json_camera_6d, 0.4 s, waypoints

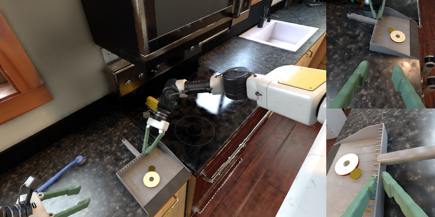R -78 200 855, -38 92 -10, -80 -27 54, 2. L -273 291 596, 54 10 83, 72 45 -53, 46. Camera 759, -5 -73 -68
{"right": {"position": [-0.078, 0.200, 0.855], "rotation": [-0.474, -0.280, -0.835, -0.796, -0.269, 0.543], "gripper": 0.002}, "left": {"position": [-0.273, 0.291, 0.596], "rotation": [0.424, -0.890, -0.169, 0.724, 0.445, -0.527], "gripper": 0.046}}

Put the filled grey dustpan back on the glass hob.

{"right": {"position": [-0.041, 0.167, 0.851], "rotation": [-0.533, -0.336, -0.776, -0.727, -0.288, 0.624], "gripper": 0.000}, "left": {"position": [-0.274, 0.291, 0.595], "rotation": [0.424, -0.890, -0.169, 0.724, 0.445, -0.527], "gripper": 0.046}}
